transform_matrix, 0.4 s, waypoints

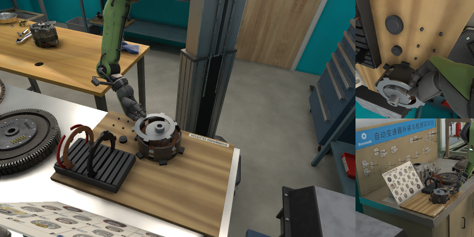R 100 -454 87, 96 29 3, 2 3 -100, 0, tips 16 42 124, 26 53 125, 6 54 124, -10 43 55. Base. Camera 653 -704 617, -61 44 -66, 53 84 7
matrix: 0.292 0.024 0.956 0.100 -0.956 0.028 0.291 -0.454 -0.019 -0.999 0.031 0.087; gripper: 0.000; thumb: 0.016 0.042 0.124; index: 0.026 0.053 0.125; middle: 0.006 0.054 0.124; ring: -0.010 0.043 0.055
base: 0.000 0.000 0.000

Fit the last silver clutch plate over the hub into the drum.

matrix: 0.284 0.025 0.958 0.089 -0.959 0.028 0.283 -0.456 -0.020 -0.999 0.032 0.086; gripper: 0.004; thumb: 0.017 0.037 0.124; index: 0.026 0.057 0.125; middle: 0.007 0.057 0.125; ring: -0.010 0.042 0.056
